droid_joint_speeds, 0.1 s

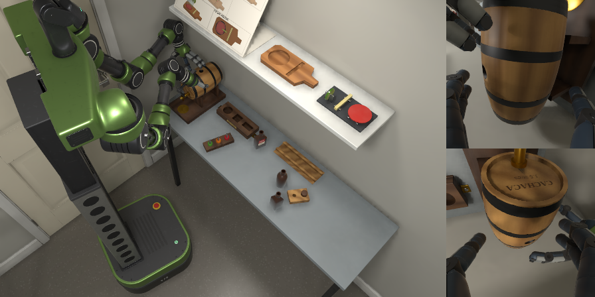R joints -54 27 75 138 87 138, 556 258 211, 54 44 -72, -38 89 26, 102, tips 0 -60 145, 12 61 147, -12 58 146. L joints 28 25 75 14 -100 -101, 599 346 177, 24 -77 -59, -12 58 -80, 126, tips 0 79 143, 12 -78 144, -12 -78 145. Torso joints 777. Base. Camera -3 -942 1617, 28 47 -84, 86 -51 0

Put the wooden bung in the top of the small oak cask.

[0.04, -0.07, 0.18, -0.50, -0.51, -0.86, 0.35, 0.000, 0.047, 0.000, 0.000, -0.049, 0.001, 0.000, -0.055, -0.001, 0.04, -0.01, 0.07, 0.00, -0.04, 0.05, 0.00, 0.000, 0.000, 0.000, 0.000, 0.000, 0.000, 0.000, 0.000, 0.000, 0.000, 0.000, 0.000, 0.00]
